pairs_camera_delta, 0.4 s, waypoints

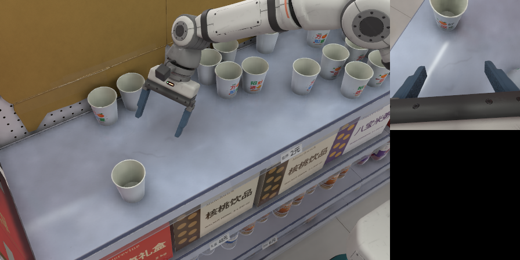R -84 -19 945, -35 84 41, -89 -43 13, 95. Camera 833, 0 -63 -78

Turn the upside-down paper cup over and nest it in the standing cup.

position x=+18 y=-44 z=+36 rotation rx=+26.0 ry=+1.8 rz=-8.6 grip=-13
